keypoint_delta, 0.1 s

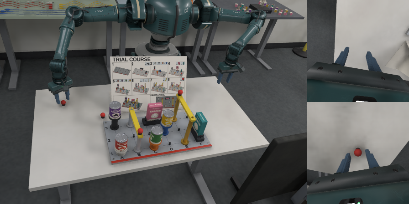R -370 895 993, 0 100 0, -68 0 -73, 45. L 515 794 1174, 0 100 1, -95 0 -31, 52. Base. Camera 934, 8 65 76, 99 -12 0

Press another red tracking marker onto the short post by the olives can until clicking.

R500517500473500470527500529 B500500500
